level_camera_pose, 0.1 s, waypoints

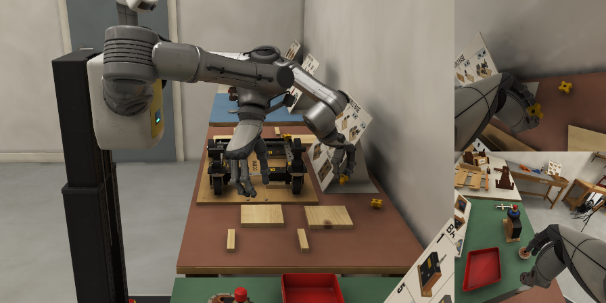R 61 435 1026, 27 96 -5, -64 14 -75, 46, tips 13 19 134, 26 82 136, 7 82 135, -11 44 71. L 360 589 1462, 0 100 0, -79 1 -62, 23, tips 15 -29 134, 25 -66 135, 7 -70 135, -11 -46 60. Base. Camera 1508, -1 33 95, 100 2 0
R515609506527596495436514425046t500500500i500500500m500500500r500500500 L590647615500600500421501438023t500500500i500500500m500500500r500500500 B500500500

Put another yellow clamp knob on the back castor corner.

R515608507527596495435514425047t500499500r500500499 L585636622500600500421500439008t501483495i499508497m500508497
